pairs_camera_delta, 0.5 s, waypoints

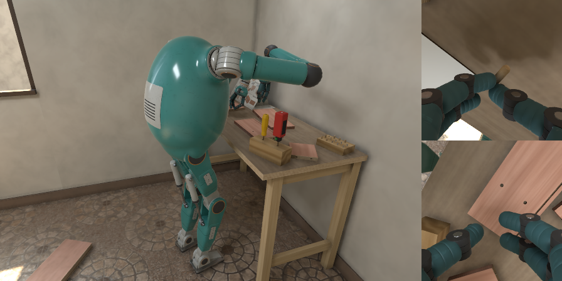R 262 -216 1357, -15 91 39, 54 -26 80, 14, tips 0 -16 145, 12 15 146, -12 15 147. L 159 -218 1717, -36 88 30, 78 46 -43, 0, tips 0 6 142, 12 -4 144, -12 -18 147. Base. Camera 1325, 1 -91 -41

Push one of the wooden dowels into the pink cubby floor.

R: position x=+0 y=+0 z=+0 grip=+1 thumb thumb_x=+0 thumb_y=+0 thumb_z=+0 index index_x=+0 index_y=+1 index_z=+0 middle middle_x=+0 middle_y=+1 middle_z=+0 | L: position x=-5 y=+40 z=+18 rotation rx=-0.9 ry=-1.0 rz=+2.3 thumb thumb_x=+0 thumb_y=-2 thumb_z=-1 index index_x=+0 index_y=+3 index_z=-2 middle middle_x=+0 middle_y=+0 middle_z=+0 | base forward=+0 left=+0 turn_left=+0.0
